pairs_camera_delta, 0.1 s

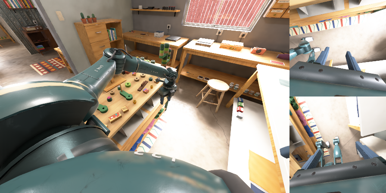R 375 154 193, 0 72 69, 77 44 -46, 110. L 144 30 672, 1 72 69, 85 -36 37, 54. Base. Head 39 44. Camera 563, 0 -72 -69

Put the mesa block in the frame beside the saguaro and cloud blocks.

R: position x=+0 y=+0 z=+0 rotation rx=+0.1 ry=+0.0 rz=+0.0 | L: position x=+0 y=+0 z=+0 | base forward=+42 left=+5 turn_left=+4.5
